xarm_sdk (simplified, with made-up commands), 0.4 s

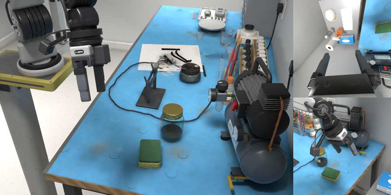R 395 -243 354, 20 -31 -93, -1 95 -32, 68. Camera 632 -718 696, -21 80 -57, 97 25 0
arm.set_servo_cartesian([395.4, -243.4, 353.9, -160.8, 10.7, -175.8])
arm.set_gripper_position(850)

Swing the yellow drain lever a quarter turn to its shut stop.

arm.set_servo_cartesian([442.5, -227.0, 309.7, -156.1, 10.6, -158.3])
